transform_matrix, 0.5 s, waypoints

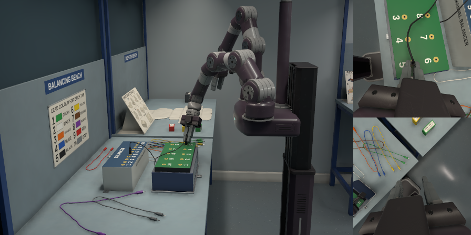R 243 -452 330, 21 -14 -97, -57 -82 -1, 50. L 379 -59 134, 17 52 -84, 95 -31 0, 10. Base. Camera 207 1727 696, 12 -96 -24, -99 -12 -2
right matrix: 0.791 -0.575 0.209 0.243 -0.558 -0.818 -0.140 -0.452 0.252 -0.006 -0.968 0.330; gripper: 0.050
left matrix: 0.260 0.950 0.171 0.379 0.796 -0.311 0.519 -0.059 0.547 0.001 -0.837 0.134; gripper: 0.010
base: 0.000 0.000 0.000

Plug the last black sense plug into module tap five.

right matrix: 0.794 -0.570 0.210 0.243 -0.553 -0.822 -0.137 -0.452 0.251 -0.008 -0.968 0.330
left matrix: 0.264 0.950 0.169 0.379 0.789 -0.313 0.529 -0.059 0.555 -0.007 -0.832 0.133; gripper: 0.025
base: -0.001 0.000 0.000
